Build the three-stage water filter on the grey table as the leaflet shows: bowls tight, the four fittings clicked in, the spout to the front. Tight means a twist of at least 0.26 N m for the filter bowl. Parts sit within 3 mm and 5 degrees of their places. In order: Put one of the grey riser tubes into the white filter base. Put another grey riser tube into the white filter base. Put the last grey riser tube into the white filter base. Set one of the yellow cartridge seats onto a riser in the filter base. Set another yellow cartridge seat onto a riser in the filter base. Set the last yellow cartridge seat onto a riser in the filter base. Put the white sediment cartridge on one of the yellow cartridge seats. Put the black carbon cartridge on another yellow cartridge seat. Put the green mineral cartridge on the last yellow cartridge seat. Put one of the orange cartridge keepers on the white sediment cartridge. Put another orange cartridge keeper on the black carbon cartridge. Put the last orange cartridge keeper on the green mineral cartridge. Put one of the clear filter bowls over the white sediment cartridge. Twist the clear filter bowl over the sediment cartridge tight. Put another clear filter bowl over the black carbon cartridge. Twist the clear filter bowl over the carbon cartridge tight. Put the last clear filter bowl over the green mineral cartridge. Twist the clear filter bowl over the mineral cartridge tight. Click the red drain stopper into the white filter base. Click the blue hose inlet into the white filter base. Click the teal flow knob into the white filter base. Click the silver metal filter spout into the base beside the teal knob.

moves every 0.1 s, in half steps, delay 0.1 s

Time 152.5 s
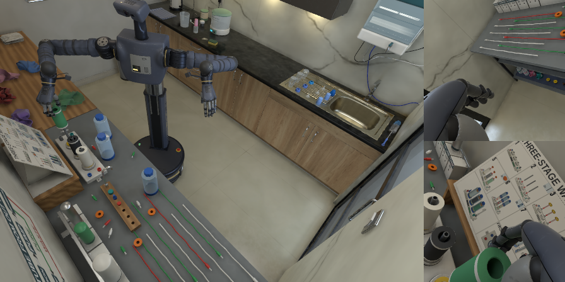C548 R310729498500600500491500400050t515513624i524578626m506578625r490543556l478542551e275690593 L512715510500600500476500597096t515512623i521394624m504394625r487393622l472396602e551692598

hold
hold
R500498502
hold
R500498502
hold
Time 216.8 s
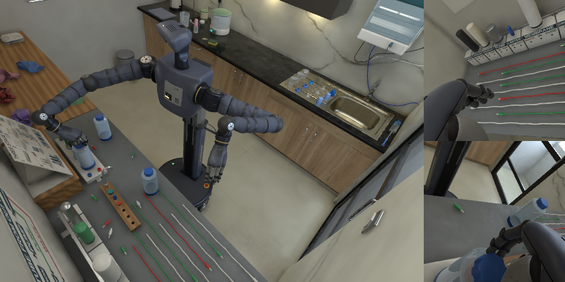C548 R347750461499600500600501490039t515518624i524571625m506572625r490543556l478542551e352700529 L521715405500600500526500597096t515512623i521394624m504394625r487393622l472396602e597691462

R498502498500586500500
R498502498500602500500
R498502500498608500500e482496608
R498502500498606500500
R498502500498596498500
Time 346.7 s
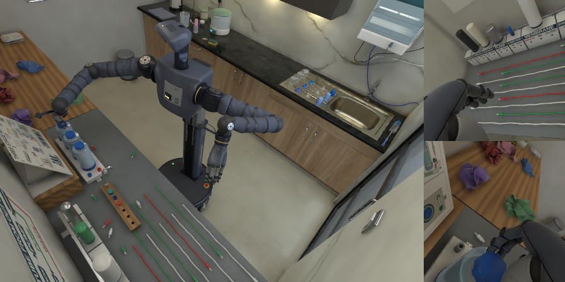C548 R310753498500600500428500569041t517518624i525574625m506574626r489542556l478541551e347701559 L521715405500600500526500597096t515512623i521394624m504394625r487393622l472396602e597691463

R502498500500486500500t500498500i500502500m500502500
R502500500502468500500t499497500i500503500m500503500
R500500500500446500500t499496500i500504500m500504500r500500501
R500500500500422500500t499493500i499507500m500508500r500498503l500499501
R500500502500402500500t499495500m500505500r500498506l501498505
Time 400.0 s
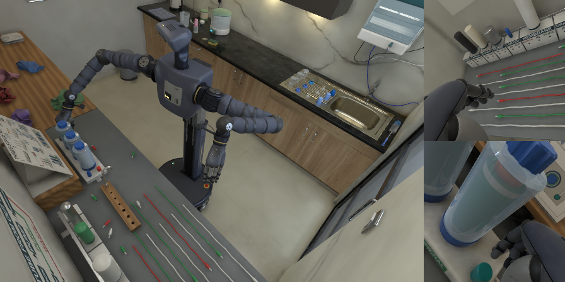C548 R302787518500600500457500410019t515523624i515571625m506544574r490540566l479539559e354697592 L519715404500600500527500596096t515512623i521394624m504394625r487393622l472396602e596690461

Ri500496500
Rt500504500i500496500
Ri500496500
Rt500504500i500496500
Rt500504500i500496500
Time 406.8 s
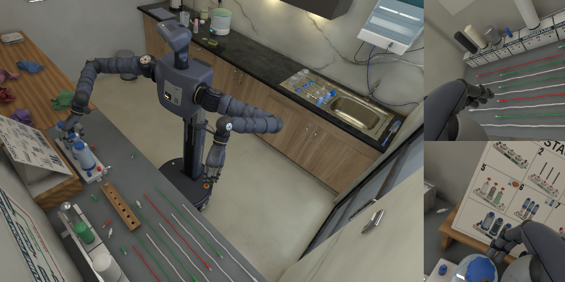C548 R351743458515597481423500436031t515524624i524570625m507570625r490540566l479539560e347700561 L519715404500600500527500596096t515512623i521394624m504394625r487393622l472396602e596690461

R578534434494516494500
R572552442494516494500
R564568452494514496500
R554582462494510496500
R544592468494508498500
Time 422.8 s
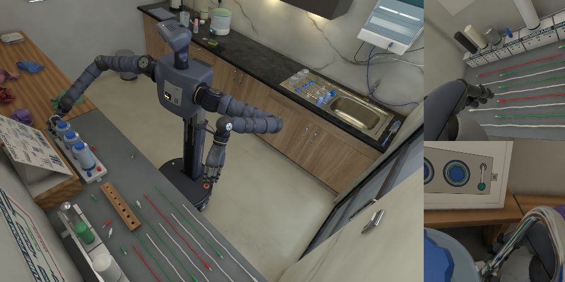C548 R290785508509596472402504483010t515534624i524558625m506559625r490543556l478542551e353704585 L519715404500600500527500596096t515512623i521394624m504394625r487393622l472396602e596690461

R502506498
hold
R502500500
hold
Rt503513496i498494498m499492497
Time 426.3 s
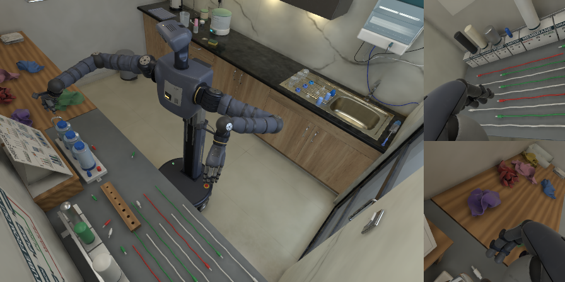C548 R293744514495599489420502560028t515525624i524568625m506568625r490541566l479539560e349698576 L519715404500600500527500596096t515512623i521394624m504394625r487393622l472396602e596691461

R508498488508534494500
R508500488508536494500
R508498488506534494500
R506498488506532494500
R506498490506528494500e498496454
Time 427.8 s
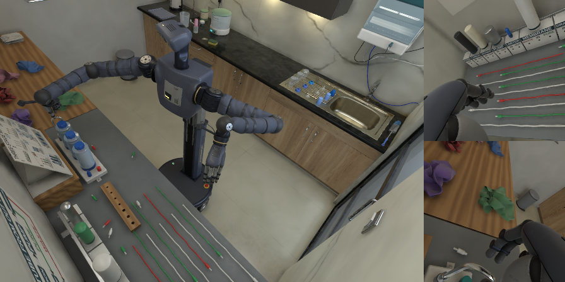C548 R297749510500600500457500590028t515525624i524568625m506568625r490541566l479539560e347700557 L519715404500600500527500596096t515512623i521394624m504394625r487393622l472396602e596690461

R500526500
hold
hold
hold
Rt500506500i500495500m500494500
Rt500511500m500490500
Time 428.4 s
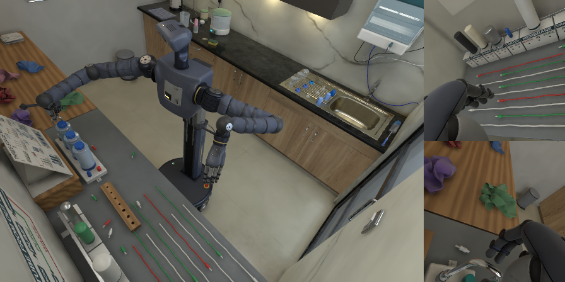C548 R297752510500600500458500591022t515528624i524565625m506565625r490541566l479539560e347701556 L519715404500600500527500596096t515512623i521394624m504394625r487393622l472396602e596690461

Ri500495500m500493500
Rt500503500i500495500m500495500
Rt500502500i500495500
Rt501506498i499496499m500496499l500500499
Rt500501500i500498500m500499500l500501500
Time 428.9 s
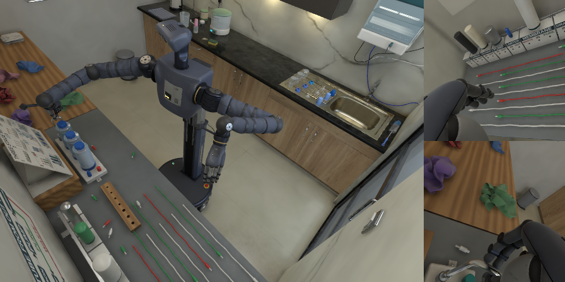C548 R297752510500600500458500591007t515536624i524559625m506558625r490541566l479539559e348701557 L519715404500600500527500596096t515512623i521394624m504394625r487393622l472396602e596690461

Rt500505499i499496499m500497499
Rt501513495i499492497m500493496r500500497l500500498
Rt502519493i498490497m499491496l501500497
R500500502500496500500t502514495i499493498m499493497r500500497
R500500504500486500500t501512496i499494498m500494498r500500497l501501498
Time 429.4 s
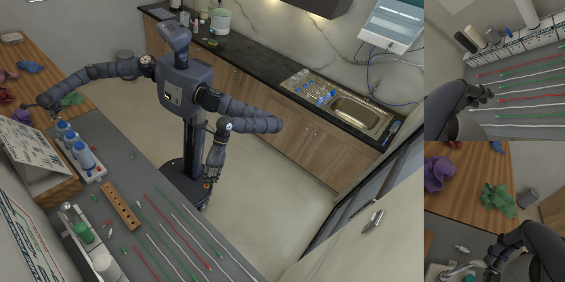C548 R296752510500600500456500590005t515537624i524557625m506557625r490540563l479540557e347701557 L519715404500600500527500596096t515512623i521394624m504394625r487393622l472396602e596690461

R498500506500476500500t501510497i499495498m500496498l500500498
R496500508500470500500t501508497i499496498m500497498r500500497l500500498
R496500508500466500500t501506498i499497499m500497499r500500497l500500498
R496500506500468500500m500497499l500501498
R498500504500476500500t501508498r500501497l500501498
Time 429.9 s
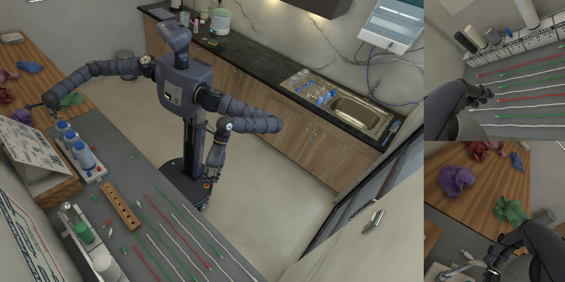C548 R296752512500600500433500575006t515536624i523558625m506557625r490540559l479540554e348700565 L519715404500600500527500596096t515512623i521394624m504394625r487393622l472396602e596690461

R498500502500488500500m500496498l500501498
Rt500509497i499495498l500501498
R500500500t500508498r500501499
Rt500507498i500496499m499496499
Rt500504499i500498500m500498500
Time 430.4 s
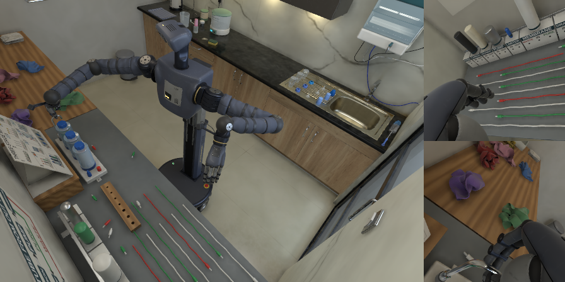C548 R295752512500600500430500571006t515536624i524558625m506557625r490542556l478542551e348700567 L519715404500600500527500596096t515512623i521394624m504394625r487393622l472396602e596690461

R500498502t500501500i500499500m500499500r500499500
R500498500t500499500i500501500m500501500
R500496500t500498500i500503500m500503500
R500494500m500503499
R500488500
R500482500t500499500i500501500r500500503l500498504
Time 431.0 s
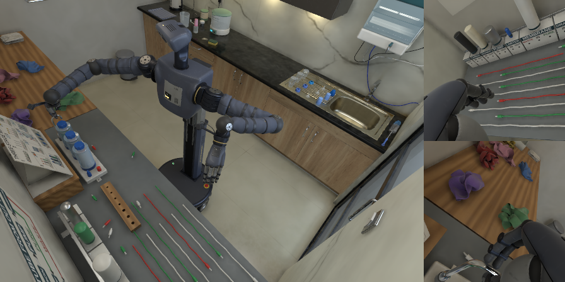C548 R295751512500600500430500571012t515534624i524561625m507560625r490541556l478542551e348700567 L519715404500600500527500596096t515512623i521394624m504394625r487393622l472396602e596690461

R500478500t500498500i500501500m500501501r500499503l500499503
R500480500r500499507l501498506
hold
Rl501499504
Rr500500502
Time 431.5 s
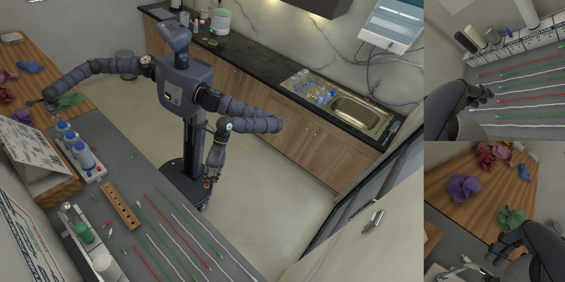C548 R295747512500600500430500571014t515532624i524561626m507562626r490540564l479539558e347699567 L519715404500600500527500596096t515512623i521394624m504394625r487393622l472396602e596690461

Rr500500502l500500502
Rt501503500i500497500m500498500
Rt501508498i499495499m499495498l500501500
Rt500501500i500498500m500498500l501500500
Rt500506499i500497499m500497499l500500499
Rt502518493i499491496m500491496r500501498l500500498
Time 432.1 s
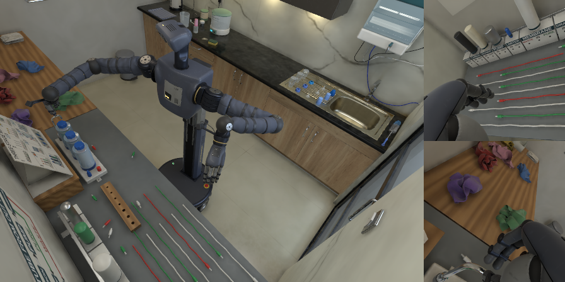C548 R295747512500600500430500571007t515536624i524558625m506558625r490540566l479539559e347699567 L519715404500600500527500596096t515512623i521394624m504394625r487393622l472396602e596690461

Rt500500501i500501500m499500500r500501500l500500501
Rt501507497i499496499m499496498r500500499l500500499
Rt499492503i500504502m500503502r500500502l500500501
R500502500t500501500i500501500m500499500r499500500
R500510500t499494502i501502501m501503502r499500501
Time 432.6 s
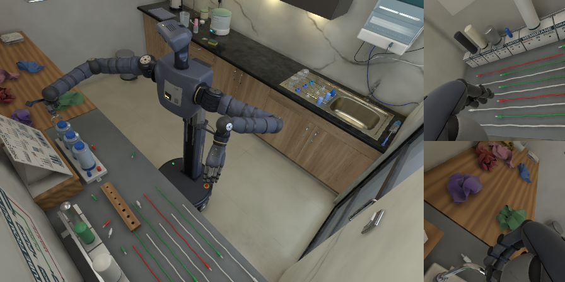C548 R295747512500600500430500571000t515541623i523556625m506555624r491540565l479539559e347699567 L519715404500600500527500596096t515512623i521394624m504394625r487393622l472396602e596690461

R500516500t500496501e500500500
R500518500e500500500
R500514500e500500500
hold
hold
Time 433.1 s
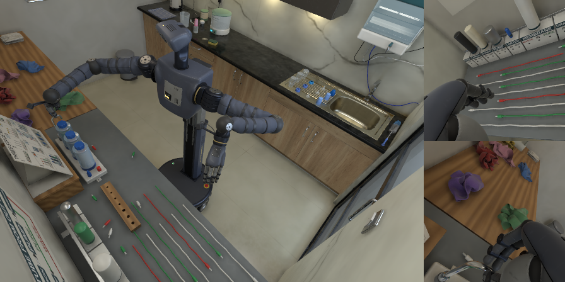C548 R295751512500600500430500571005t515537624i524557625m507557625r490540566l478539559e347699567 L519715404500600500527500596096t515512623i521394624m504394625r487393622l472396602e596690461

hold
Ri500495500m500495500
hold
Rt500503499i499499499m500499499
Rt501509498i499500499m499500499r500500499l500500499
R500504500t501511497i499498499m499499499r500500498
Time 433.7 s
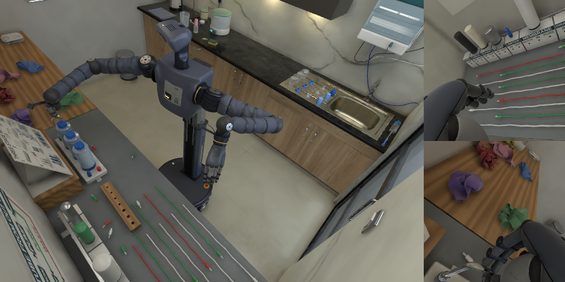C548 R295751512500600500430500571004t515537624i524556625m506555625r490540566l478539559e347699567 L519715404500600500527500596096t515512623i521394624m504394625r487393622l472396602e596690461

R500510500t501509498m500497499l501500498
R500514500t501507498i499495498r500501498
R500518500
R498522500i499496499l500500499
hold
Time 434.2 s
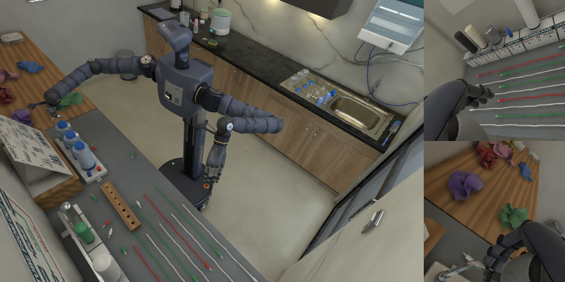C548 R296751512499600500430500571003t515538624i524556625m507555625r490541563l479539557e348699567 L520715404500600500527500596096t515512623i521394624m504394625r487393622l472396602e596690461

hold
R500510500t499504499i499496499m499497499
R500500502t499501500i500499499m500499500
R500500502t499499500i500500499m500501500
R502496502t499497500i500502500m500502500
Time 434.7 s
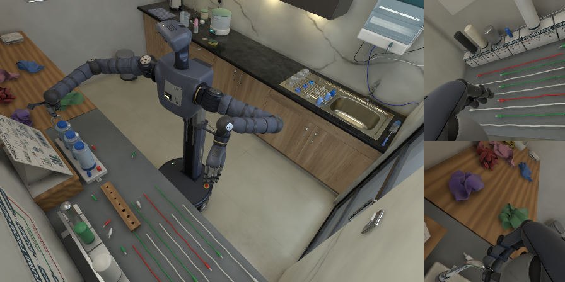C548 R295751512500600500430500571005t516537624i524557626m507556625r490541563l479539557e347699567 L519715404500600500527500596096t515512623i521394624m504394625r487393622l472396602e596691461

R502478502t499496500i500503500m500504500
R500454500t499494500i500506500m500507500r500500501l500500501
R502434500t500491500i500510500m500510500r500500502l500500502
R506424502500496500500t500493500i500508500
R518436506500488500500
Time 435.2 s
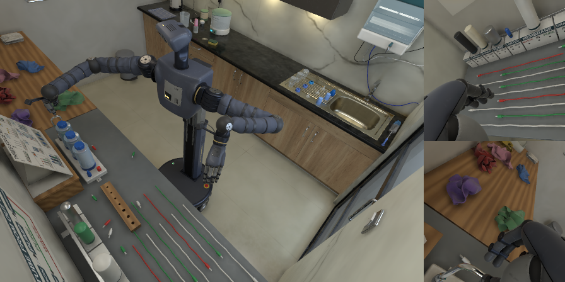C548 R296738512500600500429500570025t515527624i524567626m507567625r490541565l478539558e347695568 L519715404500600500527500596096t515512623i521394624m504394625r487393622l472396602e596690461

R532454510500480500500r500499501l501500501
R544468516500472500500t500499500
R550474520500468500500
R554478520500466500500
R556478518500464498500
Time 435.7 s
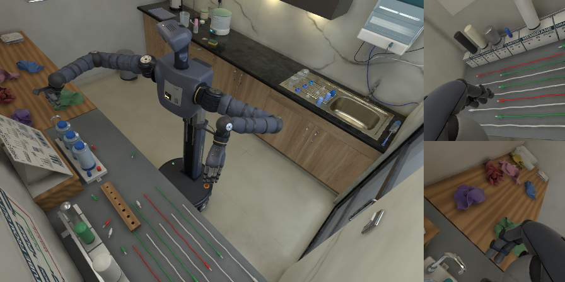C548 R308728517499600500413499549027t515526624i524568626m507568625r490540566l479539559e350691582 L519715404500600500527500596096t515512623i521394624m504394625r487393622l472396602e596690461

R556478518500464498500
R554478518500464498500
R556480518500464498500
R554480518500466500500
R548484518500470500500
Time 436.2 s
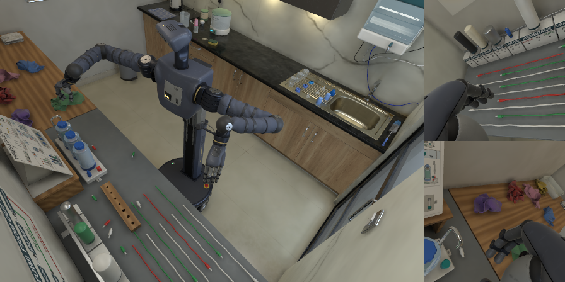C548 R322723521499600500402499520028t515525624i524568626m507568625r490540566l479539559e356687597 L519715404500600500527500596096t515512623i521394624m504394625r487393622l472396602e596690461

R540492514500474498500
R528508510500480498500
R518522506500488498500
R508518502500494498500
hold
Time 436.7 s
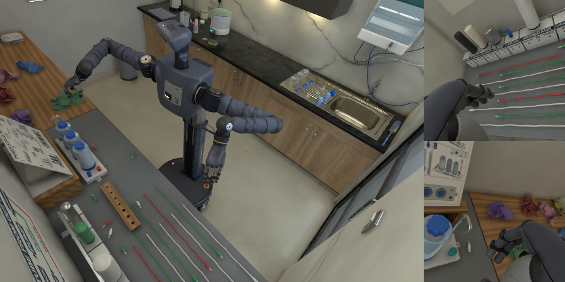C548 R330724524500600500400500501028t515525624i524568626m507568625r490540566l479539559e360684605 L519715404500600500527500596096t515512623i521394624m504394625r487393622l472396602e596690461

hold
R500500500
hold
hold
hold
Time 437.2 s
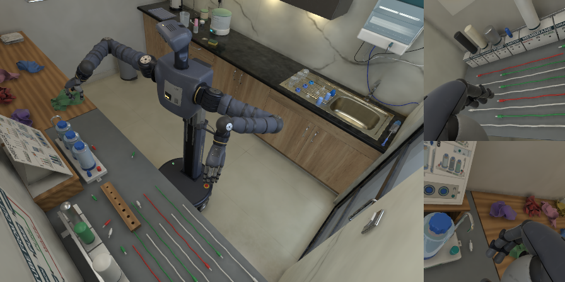C548 R330725524500600500400500500028t515525624i524568626m507568625r490540566l479539559e360684605 L519715404500600500527500596096t515512623i521394624m504394625r487393622l472396602e596690461

hold
hold
hold
hold
hold
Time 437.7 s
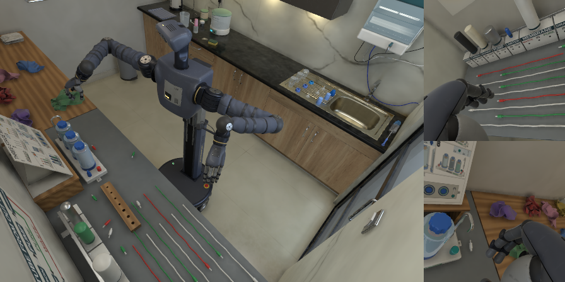C548 R330725524500600500400500500028t515525624i524568626m507568625r490540566l479539559e360684605 L519715404500600500527500596096t515512623i521394624m504394625r487393622l472396602e596690461

done
